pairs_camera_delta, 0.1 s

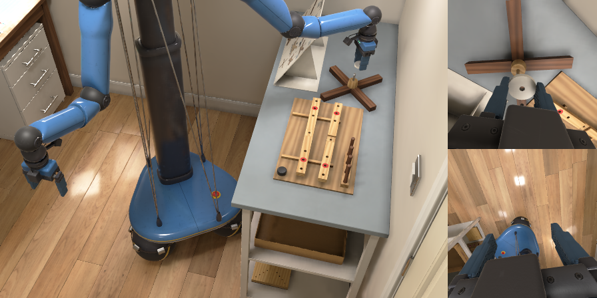R -557 123 1597, 1 68 73, -96 -21 21, 94. L 561 -353 2059, 1 68 73, 19 71 -67, 44. Base. Camera 2229, -1 -68 -73

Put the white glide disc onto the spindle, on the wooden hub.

R: position x=+0 y=+0 z=+0 | L: position x=+2 y=-5 z=+10 rotation rx=+0.4 ry=-1.5 rz=-2.0 grip=-10 | base forward=+0 left=+0 turn_left=+0.0
